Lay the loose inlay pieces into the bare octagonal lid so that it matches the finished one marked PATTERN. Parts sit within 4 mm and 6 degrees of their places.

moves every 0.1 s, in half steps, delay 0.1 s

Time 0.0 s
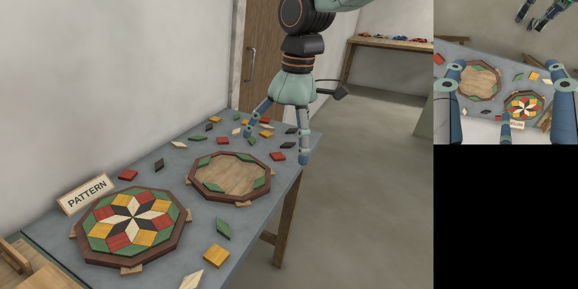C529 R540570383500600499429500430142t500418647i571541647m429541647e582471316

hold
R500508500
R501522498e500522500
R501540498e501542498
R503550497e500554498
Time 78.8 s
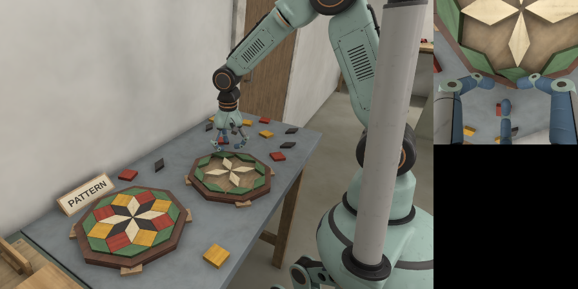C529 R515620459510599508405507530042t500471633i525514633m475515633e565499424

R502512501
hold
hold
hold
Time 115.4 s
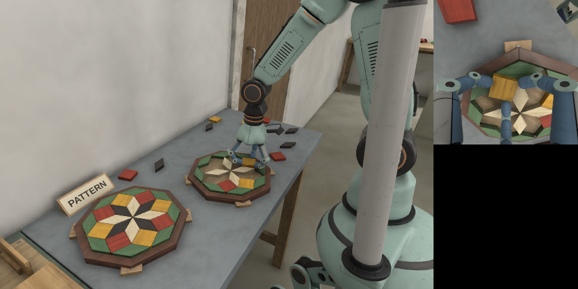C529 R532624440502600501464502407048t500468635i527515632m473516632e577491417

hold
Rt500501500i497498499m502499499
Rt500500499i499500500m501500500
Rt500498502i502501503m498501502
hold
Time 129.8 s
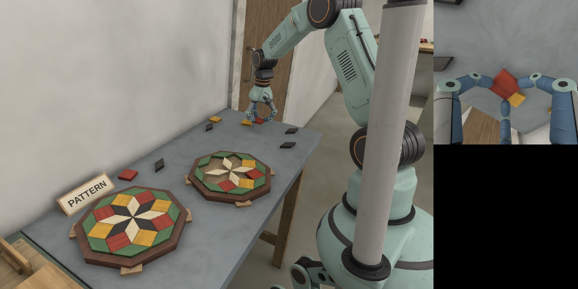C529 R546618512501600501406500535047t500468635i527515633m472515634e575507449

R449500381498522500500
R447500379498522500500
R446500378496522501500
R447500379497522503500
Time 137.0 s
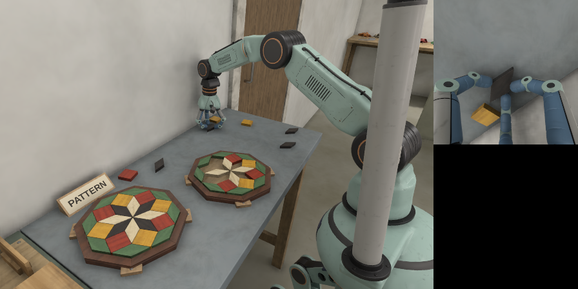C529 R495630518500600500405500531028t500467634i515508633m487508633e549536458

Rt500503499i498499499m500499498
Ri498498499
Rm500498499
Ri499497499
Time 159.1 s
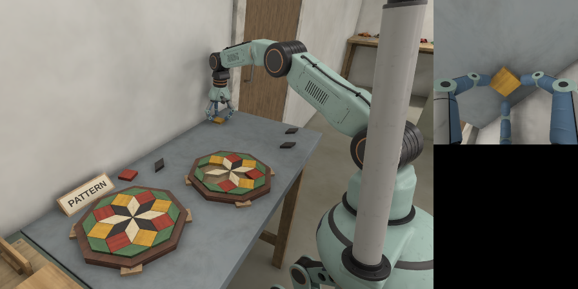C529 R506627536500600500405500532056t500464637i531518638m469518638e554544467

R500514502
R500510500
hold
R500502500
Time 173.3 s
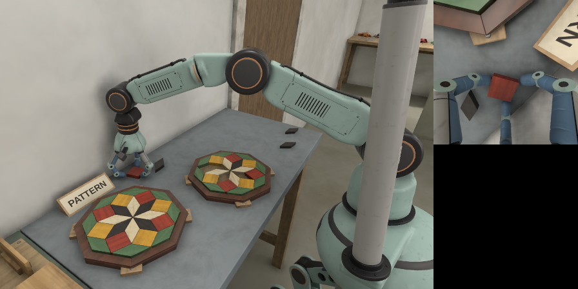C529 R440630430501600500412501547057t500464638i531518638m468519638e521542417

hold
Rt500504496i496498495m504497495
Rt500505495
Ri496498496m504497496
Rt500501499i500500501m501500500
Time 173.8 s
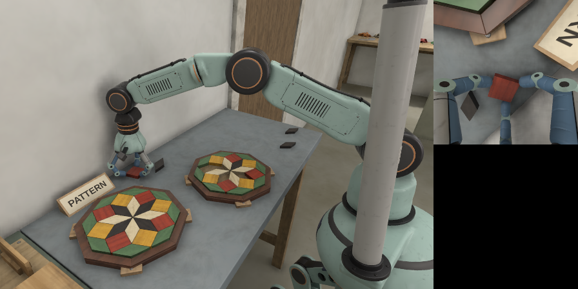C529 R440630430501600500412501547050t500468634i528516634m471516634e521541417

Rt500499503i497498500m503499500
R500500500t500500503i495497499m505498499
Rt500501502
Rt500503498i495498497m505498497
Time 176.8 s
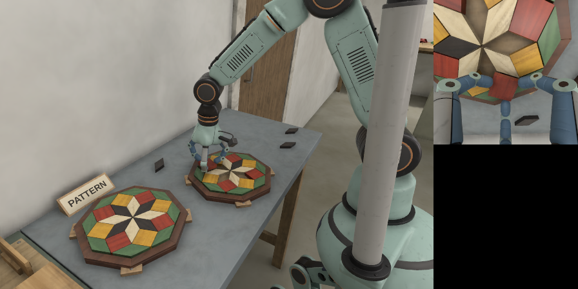C529 R497621433498600505409500459047t500468635i527515633m473515633e560499417

hold
R500506500
R500510502
R501508498
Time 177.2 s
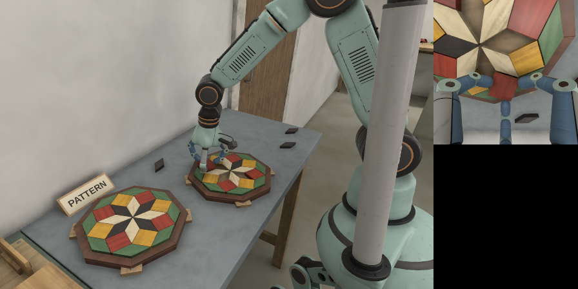C529 R497622433497600506409500459047t500468635i527515633m473515633e559499416

R501504496
R500500498493500496500
R499502502485500491500
R499506502490500492500
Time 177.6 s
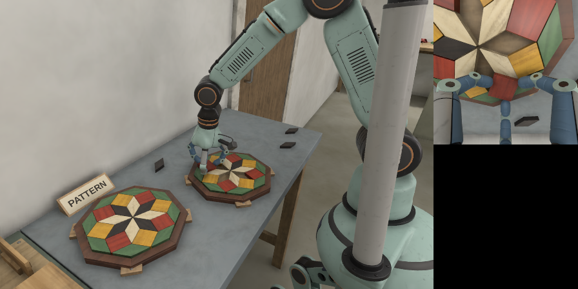C529 R497623432499600503409500459047t500468635i527515633m473515633e559500417

R500510500495500497500
hold
R500502500
hold
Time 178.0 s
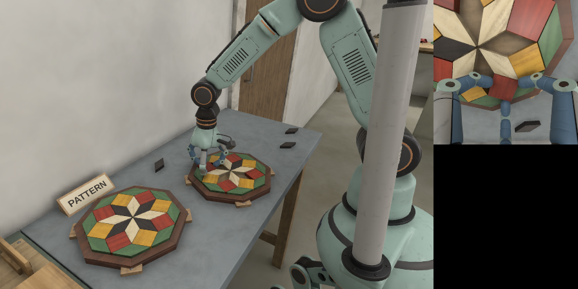C529 R497624432501600499409501459047t500468635i527515633m473515633e557501418

hold
Rt500502499i497498499m502499500
Rt500501500i499499500m501500500
Rt500499501i501501501m499501500
Rt500498502i502501502m498501500
Ri502501502
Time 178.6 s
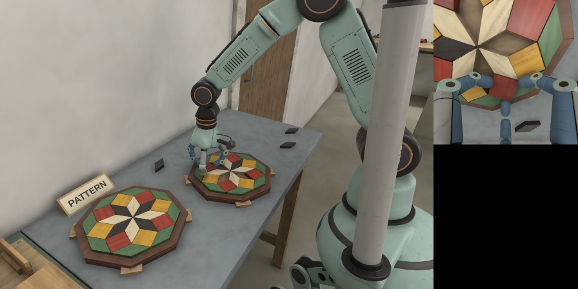C529 R497624432501600499409501459047t500468635i528516633m473515633e557501418

Rt500499500m497502502
R500498500
R500492500
R498486500
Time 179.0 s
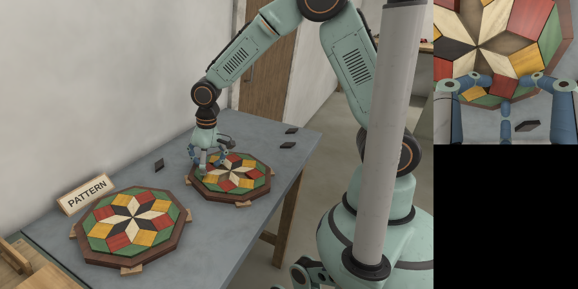C529 R497624432501600499409501459052t500466636i529517635m470517635e557501418

R486482503500494500500
R469480508500488500500
R436484516500476500500
R405490524500464500500
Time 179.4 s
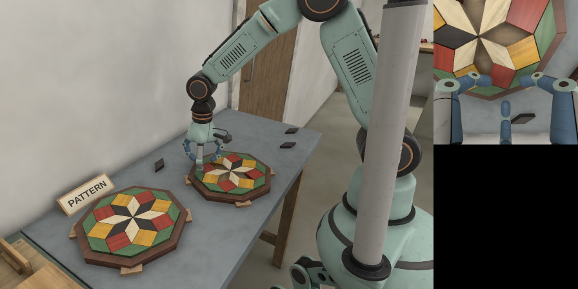C529 R492620434501600499412501453052t500466636i529517635m470517635e557501418

R390502528500458502500
R384510530500458502500
R399522526500464502500
R417530521501468504500
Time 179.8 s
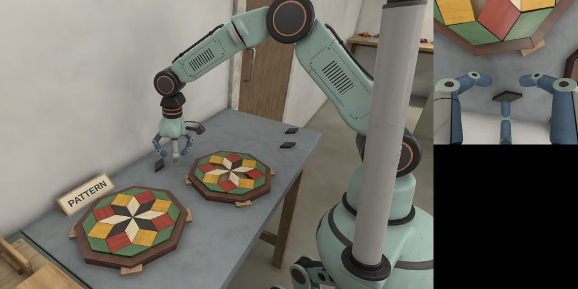C529 R468621440502600499429501430052t500466636i529517635m470517635e543513421

R446528514501478504500
R473522507500490502500
R490514501
hold
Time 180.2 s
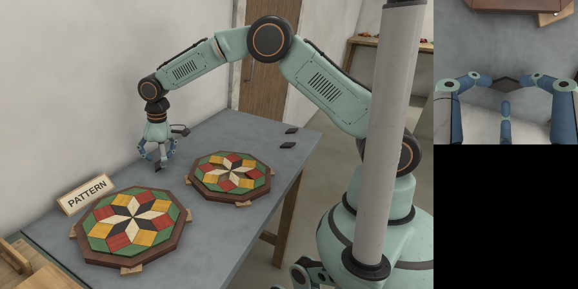C529 R458626442501600499439500420052t500466636i529517635m470517635e533524423

hold
hold
hold
R500508500t500506497i496498497m505497497
R500516500
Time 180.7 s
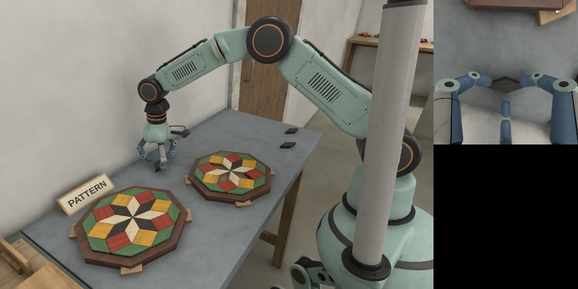C529 R458626442500600500439500421052t500466636i529517635m470517635e533525423

R500516500500502500500
R500512500t500501499i495498499m505497499
R500506500t500499500i495498500m504498500
Rt500499500i496498500m504498500
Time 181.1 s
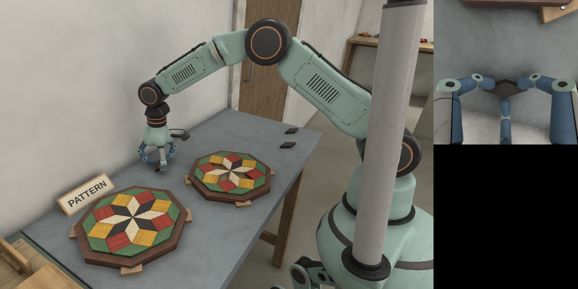C529 R458629442500600500438500421042t500472633i525514633m475514632e532526423

Rt500495501i496497500m504498500
Ri496497500m504498500
Rt500497501i496497500m504498500
Rt500499501i496498500m504498500
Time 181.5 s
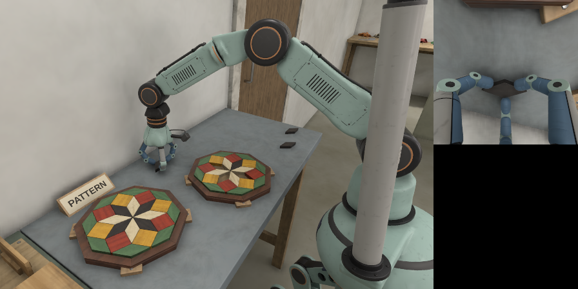C529 R458630442500600500438500421037t500468633i520511633m480512632e532526423

Ri495498500m504498500
Rt500502499i498499499m501499499
Rt500504498i496498497m504498497
Rt500505498m504497497
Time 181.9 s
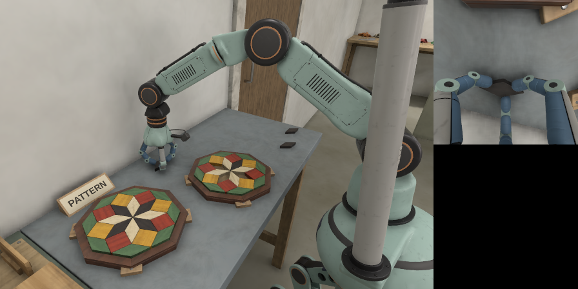C529 R458630442500600500439500421034t500467634i517510633m482511633e532526423

Rm505497497
Rt500503499i496499498
Ri496500498
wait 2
R500486500
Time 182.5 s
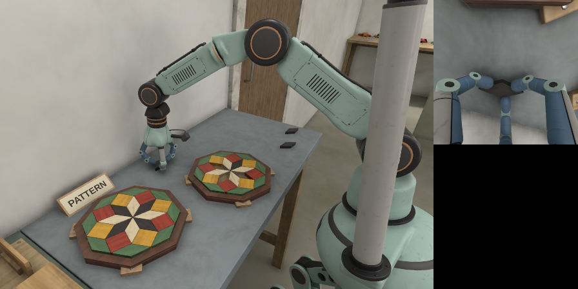C529 R458630442500600500438500421033t500469633i517509632m481511633e532526423

R502468500500498500500
R512456499500490500500
R530454496500478498500
R564460492497456497500i495501498
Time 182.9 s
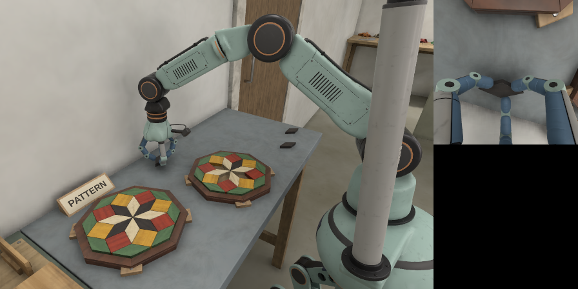C529 R459624442500600500441500419033t500469633i517509632m481511633e534523422

R596472488495434495500
R612482486492422494500
R616490485492418494500
R618498484490414494500
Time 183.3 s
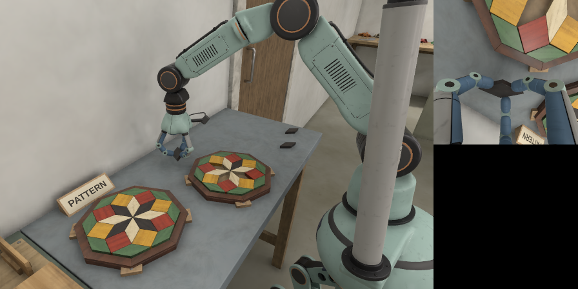C529 R477617439503600497481498402033t500469633i517509632m481511633e547510421

R616504485490418494500
R602510486491428496500
R582514489491442496500
R554512492493462498500
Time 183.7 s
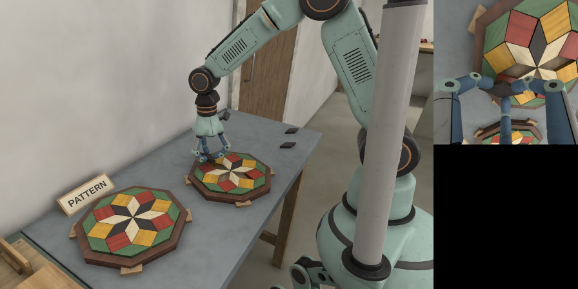C529 R502618436509599494539491408033t500469633i517509632m481511633e560500420

R528510497496480499500
Rt500501500i496501499m507497496
R502502500500498498500
hold
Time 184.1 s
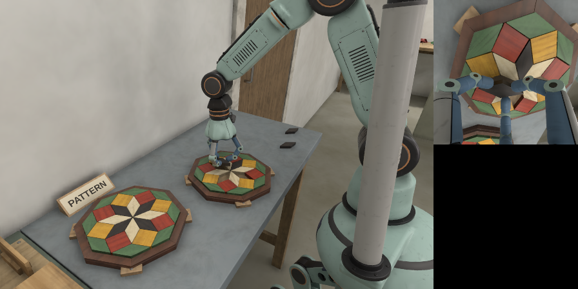C529 R510620435511599492556487418033t500469633i516509632m481511633e563498420

hold
Ri499500500m504497497
hold
Rm505496497
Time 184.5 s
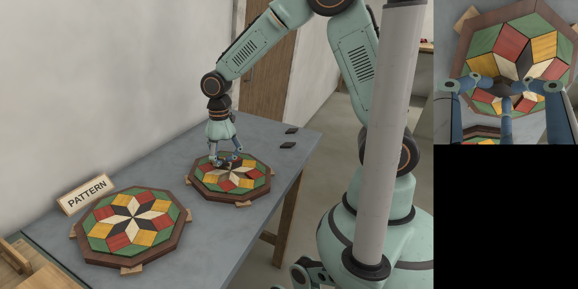C529 R510620435511599492556487418032t500468634i516510632m482512632e562498420

hold
hold
R500502502500494498500
R501506504497490497500
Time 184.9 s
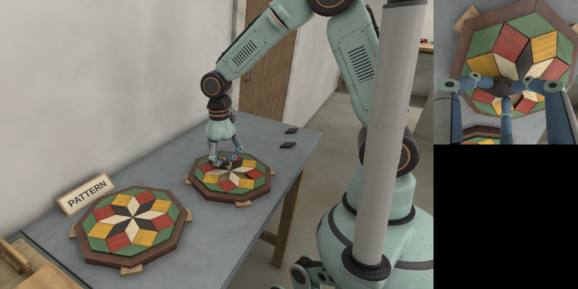C529 R510620435511599492556487418032t500468634i516510633m482511632e562498420

R500510502
R498514500
R498510500
R497504503502500501500
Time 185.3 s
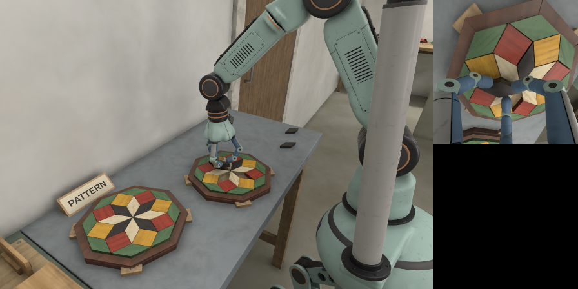C529 R510622435513599491559485421032t500468634i516510633m482511632e560500421

R500504500509500512500
R503506497514500523500
R503508497511500520500
R502510500
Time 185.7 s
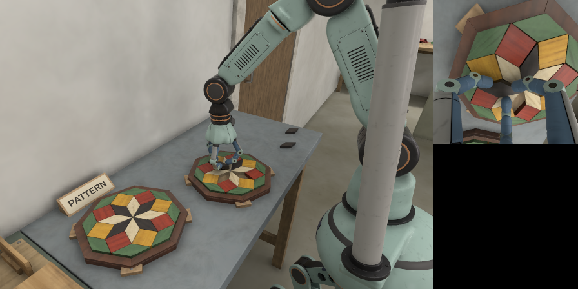C529 R509623436505600497560494420032t500468634i516510633m482511632e563498419

hold
R498502500
Rt500502499i498500499m503496498
hold
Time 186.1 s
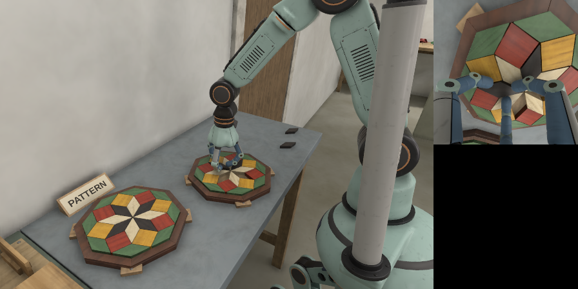C529 R510625436501600499560498420032t500468634i516510633m482511632e564497419

Rt500501499i499500499m503497498
Rt500501500m501499500
Rt500499501i501501500m499501500
Rt500497504i503502500m497502500
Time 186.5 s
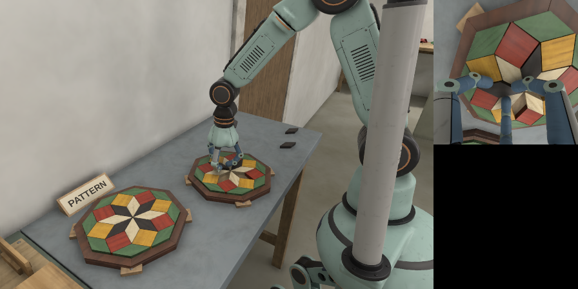C529 R509625436501600499560498420032t500468634i516510632m482511632e564497419

Rt500493508i505503501m496503500
Rt500495506
Rt500492506
Rt500492503
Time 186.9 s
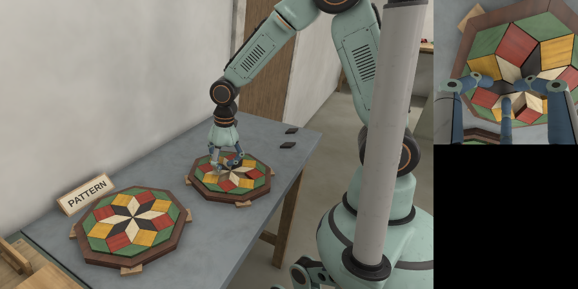C529 R510624436501600499560499420038t500468637i520512633m479514632e564497418

Rt500489504
Rt500492502
Rt500494500
Rt500496498
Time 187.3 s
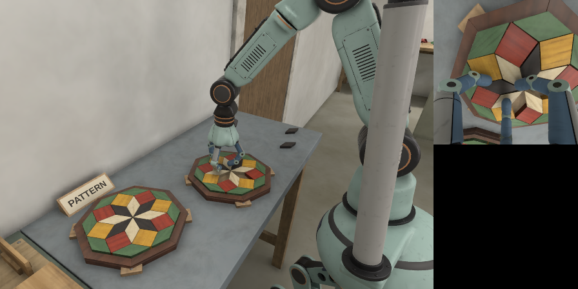C529 R509624436501600499560499420041t500465637i521513633m478514633e565497418

Rt500494500
Rt500495500
Rt500495501
hold
Rt500496502
